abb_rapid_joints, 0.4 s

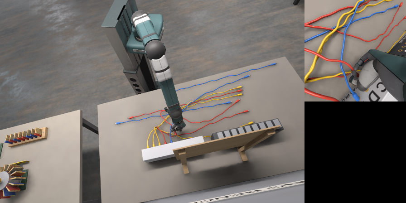R joints 57 71 78 19 -97, 355 -512 863, -37 -53 -77, 68 40 -61, 0, tips 18 36 107, 19 51 108, 7 45 62. Torso joints 817. Base. Camera 500 -801 2004, -28 37 -89, 95 27 -18
MoveAbsJ [56.6,70.8,77.6,19.3,-96.7], vmax, fine, tool0;
g_MoveTo 0.0;
Set_thumb [17.9,36.3,106.9];
Set_index [19.2,51.1,107.9];
Set_middle [6.6,44.9,62.1];
Set_torso [817.2];
Set_base [0.0,0.0,0.0];

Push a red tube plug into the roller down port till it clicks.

MoveAbsJ [56.8,73.4,71.7,22.2,-96.8], vmax, fine, tool0;
Set_thumb [20.1,55.0,95.0];
Set_index [22.7,35.4,96.1];
Set_middle [6.6,44.8,62.4];
Set_base [0.2,0.0,0.0];
